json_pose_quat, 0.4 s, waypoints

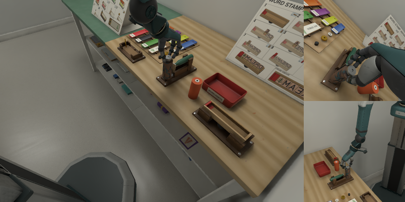R 539 -232 129, 0 0 -100, 89 -46 0, 28, tips 9 24 124, 29 66 125, 8 70 125. Base. Camera 44 -433 502, 55 31 -78, 48 -88 -1
{"arm": {"position": [0.539, -0.232, 0.129], "rotation": [0.000, -0.855, -0.519, 0.000], "gripper": 0.028, "thumb": [0.009, 0.024, 0.124], "index": [0.029, 0.066, 0.125], "middle": [0.008, 0.070, 0.125]}, "base": [0.000, 0.000, 0.000]}

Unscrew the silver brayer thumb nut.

{"arm": {"gripper": 0.015, "thumb": [0.020, 0.035, 0.122], "index": [0.018, 0.063, 0.124], "middle": [0.002, 0.058, 0.124]}}
